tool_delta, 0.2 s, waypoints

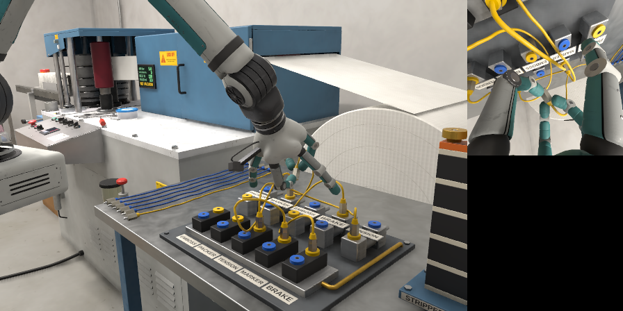R 120 253 782, 38 81 45, 40 -58 71, 20, tips 0 -17 132, 90 -29 145, 12 15 132, -12 15 133, -90 -29 145. Base. Camera 1189, -1 26 97, 100 3 0

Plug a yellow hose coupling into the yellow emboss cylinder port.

R503483522499501499485t500504497i499500500m493497497r507497496l500500500 B500500500
